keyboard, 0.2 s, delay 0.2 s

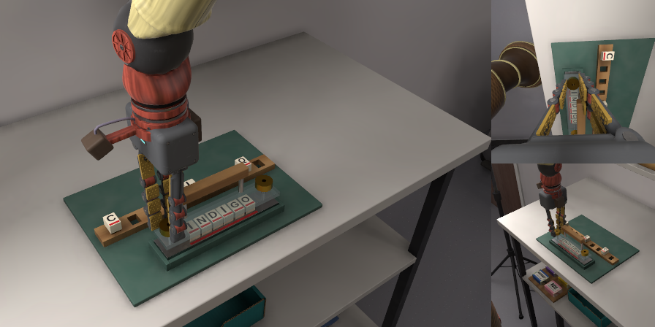R -88 524 507, 0 100 0, -59 0 81, 25. Camera 597, 2 64 77, 100 -3 0

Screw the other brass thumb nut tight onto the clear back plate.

> w1 q18 z15
